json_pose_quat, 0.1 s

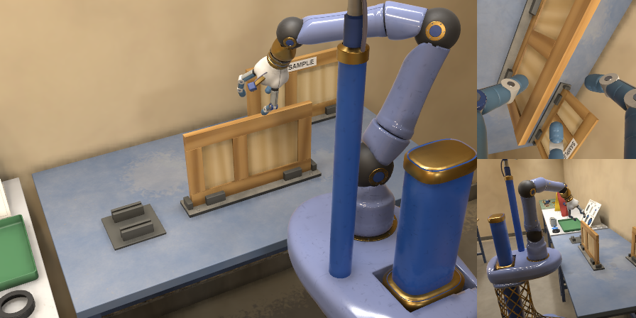R 406 114 345, 49 13 -86, 87 -7 48, 71, tips 0 -44 147, 38 21 146, -38 22 146. Base. Camera -905 756 1106, 77 -33 -55, -43 -90 -5
{"arm": {"position": [0.406, 0.114, 0.345], "rotation": [0.128, 0.694, 0.671, 0.227], "gripper": 0.071, "thumb": [0.000, -0.044, 0.147], "index": [0.038, 0.021, 0.146], "middle": [-0.038, 0.022, 0.146]}, "base": [0.000, 0.000, 0.000]}

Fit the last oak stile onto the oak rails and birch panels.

{"done": true}
